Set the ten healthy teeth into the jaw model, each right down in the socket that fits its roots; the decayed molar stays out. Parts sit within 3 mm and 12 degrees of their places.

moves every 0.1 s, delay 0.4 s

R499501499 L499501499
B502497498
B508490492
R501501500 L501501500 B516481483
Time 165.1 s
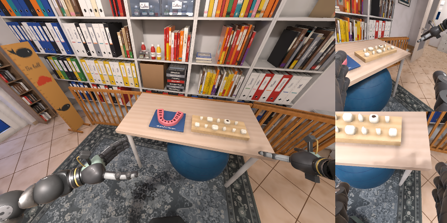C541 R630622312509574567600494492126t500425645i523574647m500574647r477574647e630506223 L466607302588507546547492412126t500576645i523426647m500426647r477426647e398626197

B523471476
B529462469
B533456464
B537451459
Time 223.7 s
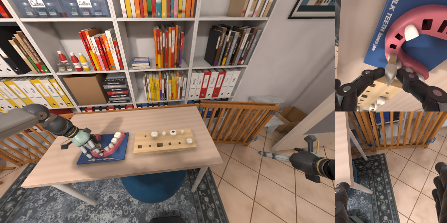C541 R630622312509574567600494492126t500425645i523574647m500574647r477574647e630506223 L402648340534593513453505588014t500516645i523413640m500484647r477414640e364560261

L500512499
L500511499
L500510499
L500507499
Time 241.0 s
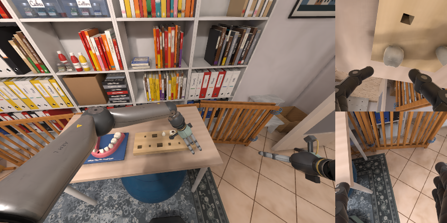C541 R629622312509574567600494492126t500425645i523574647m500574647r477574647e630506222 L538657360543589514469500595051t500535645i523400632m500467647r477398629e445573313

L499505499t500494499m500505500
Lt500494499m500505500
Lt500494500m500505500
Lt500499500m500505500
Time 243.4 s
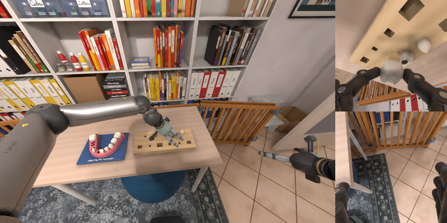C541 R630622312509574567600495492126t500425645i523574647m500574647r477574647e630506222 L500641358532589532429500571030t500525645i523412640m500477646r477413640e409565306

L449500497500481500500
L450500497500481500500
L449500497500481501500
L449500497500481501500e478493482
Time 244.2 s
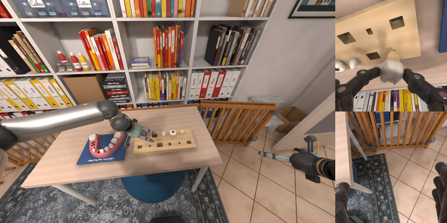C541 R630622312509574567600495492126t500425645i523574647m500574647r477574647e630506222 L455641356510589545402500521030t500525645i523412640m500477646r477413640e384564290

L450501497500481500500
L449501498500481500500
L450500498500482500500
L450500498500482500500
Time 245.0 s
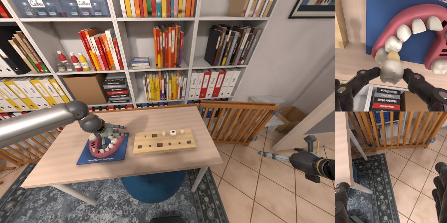C541 R630622312509574567600494492126t500425645i523574647m500574647r477574647e630506222 L411641355485589543406501466030t500525645i523412640m500477646r477413640e371563274

L460505497500494500500e494499486
L472508498
L487506499500499501500
L496502499
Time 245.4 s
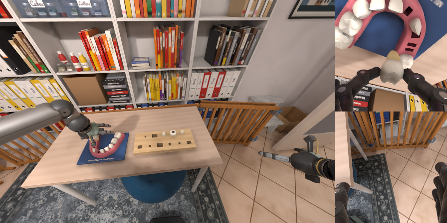C541 R630622312509574567600494492126t500425645i523574647m500574647r477574647e630506222 L389641354476589538416500446030t500525645i523412640m500477646r477413640e367561267

hold
L501500499501500500500
hold
hold
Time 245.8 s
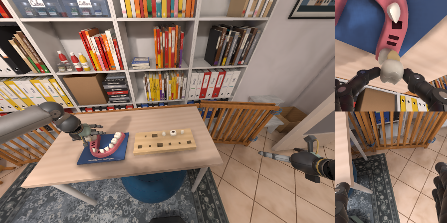C541 R630622312510574567600494492126t500425645i523574647m500574647r477574647e631506222 L382643354474589537417500444030t500525645i523412640m500477646r477413640e366562265

hold
hold
hold
L501501499
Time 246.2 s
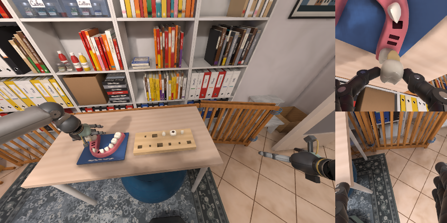C541 R630622312509574567600494492126t500425645i523574647m500574647r477574647e630506222 L382643354474589538417500444030t500525645i523412640m500477646r477413640e365562264

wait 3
L499508499499500499500
L499516499499500498500
L499521499
L499521499500500499500
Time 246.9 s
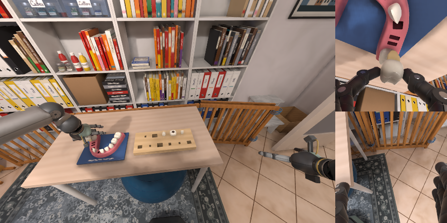C541 R630622312509574567600494492126t500425645i523574647m500574647r477574647e630506222 L382643354474589538417500444030t500525645i523412640m500477646r477413640e366562264

L500519499
L500515499
L500513499
L500512498
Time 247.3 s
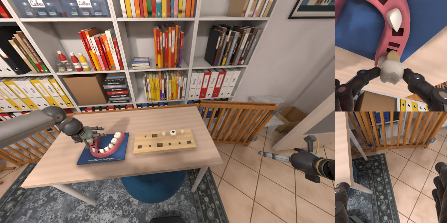C541 R630622312509574567600494492126t500425645i523574647m500574647r477574647e630506222 L382651354476590537417501444030t500525645i523412640m500477646r477413640e366565265

L500510499
L500509499
L500507499
L500505499
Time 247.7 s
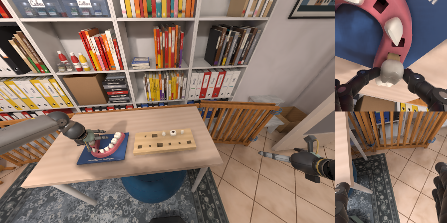C541 R630622312509574567600494492126t500425645i523574647m500574647r477574647e630506222 L382657354476590537417501444030t500525645i523412640m500477646r477413640e366567265

hold
hold
Lt500496499i500501500m500505499
Lt500499500i500501500m500502500
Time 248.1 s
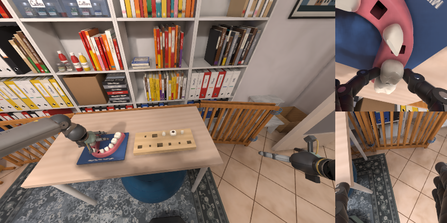C541 R630622312509574567600494492126t500425645i523574647m500574647r477574647e630506222 L382660354476590537417501444030t500525645i523412640m500477646r477413640e367568266

L500500500t500501500i500499500m500499500
L500499500i500499500
Lt500501500m500499500
L500499499t500501500m500499500
L500499499t500503500m500497500
L500498499t500507500i500495496m500493500r500495497
L500493499t500508500i500491493m500492500r500490494
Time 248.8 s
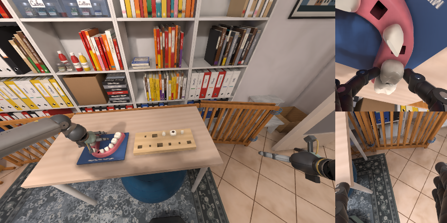C541 R630622312509574567600494492126t500425645i523574647m500574647r477574647e630506222 L382659354476590537417501444033t500527645i523412640m500476647r477413640e367568266

L501487499i500489492r500488492
L506479501500501500500i500490493r500491493
L514474502500503500500i500493495r500495495
L527478504500509500500m500499500r500496497e504490508
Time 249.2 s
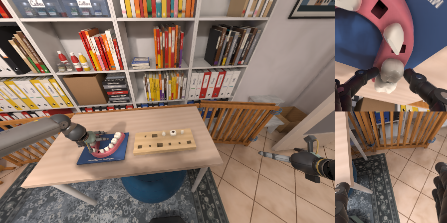C541 R630622312509574567600494492126t500425645i523574647m500574647r477574647e630506222 L382658354476590537417501444041t500530645i523411639m500471647r477410639e367568265

L537487506499515500500i500498498e504491511
L540494507499518500500i500499499
L537499506500518500500
L536501506500519500500i500498498
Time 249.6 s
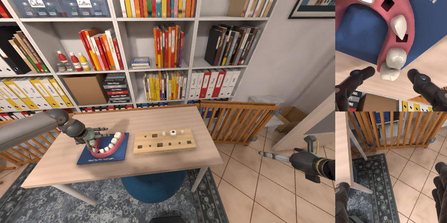C541 R630622312510574567600494492126t500425645i523574647m500574647r477574647e631506223 L386649355478590538415501447050t500535645i523399630m500467647r477400631e367564266

L535502506500519500500
L536502506500519500500
L536502506499519500500
L536502506499519500500i500497497
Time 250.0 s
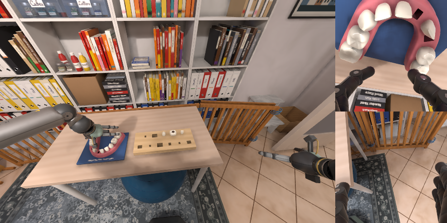C541 R630622312509574567600494492126t500425645i523574647m500574647r477574647e630506222 L403646358488590542404500471050t500535645i523399631m500467647r477398629e369564271

L536501506500519500500e509497514
L535502506500519500500e511498515
L535501506500519500500e512497516
L535502506499519500500
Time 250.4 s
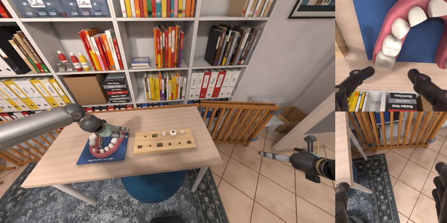C541 R630622312509574567600494492126t500425645i523574647m500574647r477574647e630506222 L419647361499591542400500499050t500535645i523399631m500467647r477398629e373565277

L536501506500519500500
L536502506500519500500
L535502506499519500500
L535501506499518500500
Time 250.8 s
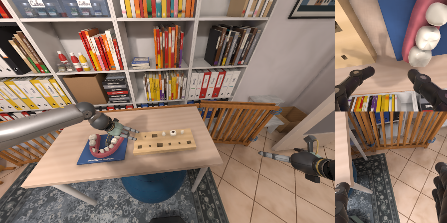C541 R630622312509574567600494492126t500425645i523574647m500574647r477574647e630506222 L434648364511591541404499528050t500535645i523399631m500467647r477398629e378564284

L534501506500518499500
L535502506500519499500
L535502507500519500500
L536501507500519500500
